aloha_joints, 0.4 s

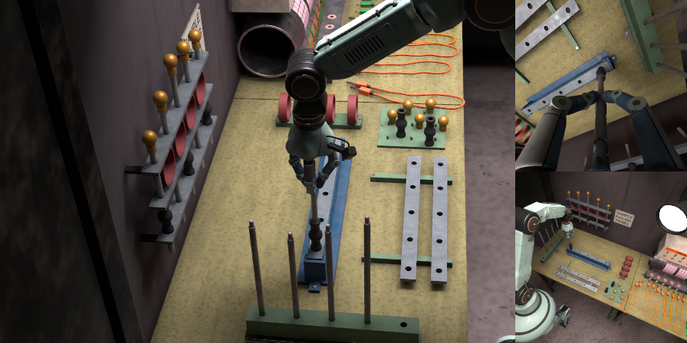R joints -3 25 91 0 57 -27, 518 25 242, 0 0 -100, 87 49 0, 5, tips 0 -11 146, 9 5 146, -9 5 146. Torso joints 289. Base. Camera 322 1302 1319, 18 -76 -63, -98 -17 -8
[-0.048, 0.439, 1.596, -0.006, 0.988, -0.463, 0.03, 0.000, -0.011, 0.146, 0.009, 0.005, 0.146, -0.009, 0.005, 0.146, 0.289, 0.000, 0.000, 0.000]

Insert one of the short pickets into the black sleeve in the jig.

[-0.051, 0.473, 1.650, -0.013, 0.883, -0.456, 0.14, 0.001, 0.011, 0.132, -0.019, -0.011, 0.122, 0.018, -0.011, 0.124, 0.289, 0.000, 0.000, 0.000]
